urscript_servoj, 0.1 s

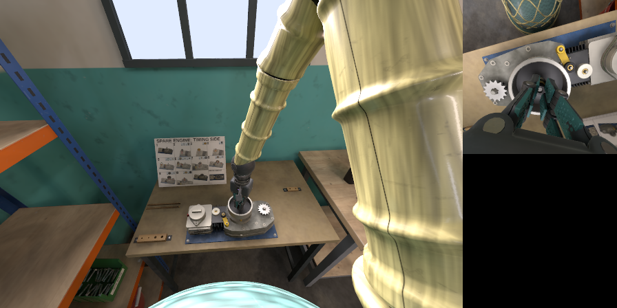R joints 144 -6 16 128 -15 -16 62, 549 -78 977, 0 1 -100, 52 85 1, 13. Torso joints 713. Camera 137 -8 1575, 79 -6 -61, -7 -100 0
servoj([2.5172, -0.1022, 0.2732, 2.2409, -0.2599, -0.2792, 1.0811])
rq_move(226)
set_torso([0.713])

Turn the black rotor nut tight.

servoj([2.5212, -0.1213, 0.2641, 2.2412, -0.1822, -0.2727, 1.1626])
rq_move(255)
